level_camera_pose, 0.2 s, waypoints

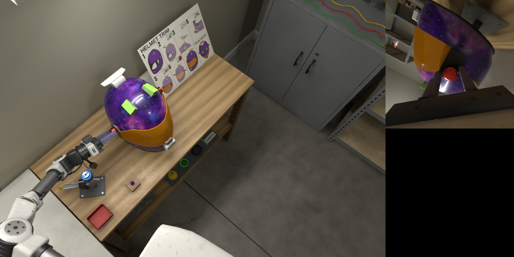R -277 1149 542, 73 7 68, -54 67 51, 43. Base. Camera 2083, 5 89 44, 100 -5 0
R431787385573507568446567551043 B500500500

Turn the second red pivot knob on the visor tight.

R431787385573507568446567551003
